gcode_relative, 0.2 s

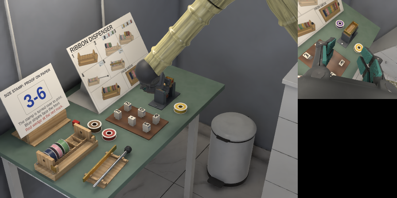R 683 -467 177, -16 -68 -71, -97 24 -1, 70. Camera 754 986 1153, -2 -81 -58, -100 3 0

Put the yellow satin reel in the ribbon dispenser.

G91 G1 X-38.4 Y-22.7 Z-17.0 A-7.5 B1.8 C1.7 S70.1
